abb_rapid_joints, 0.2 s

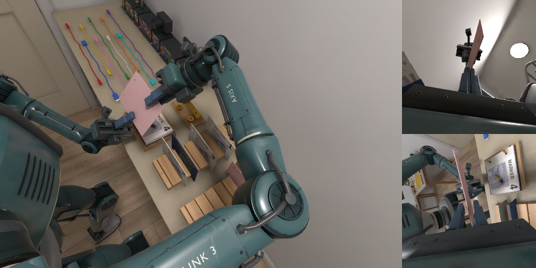R joints 84 15 -83 80 -53 87 -12, 386 51 251, -56 40 -72, 76 -10 -64, 22. L joints 4 39 -64 103 40 70 -138, 334 88 185, 56 -41 72, -77 7 64, 0. Torso joints 432. Base. Camera 209 -249 665, 43 31 -85, 74 -65 14
T_ROB_R: MoveAbsJ [84.5,15.5,-83.1,79.8,-53.1,86.7,-11.5], vmax, fine, tool0;
T_ROB_R: g_MoveTo 21.9;
T_ROB_L: MoveAbsJ [4.5,39.2,-64.2,103.0,39.6,69.7,-137.9], vmax, fine, tool0;
T_ROB_L: g_MoveTo 0.3;
Set_torso [432.2];
Set_base [0.0,0.0,0.0];

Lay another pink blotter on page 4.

T_ROB_R: g_MoveTo 25.5;
T_ROB_L: g_MoveTo 0.0;
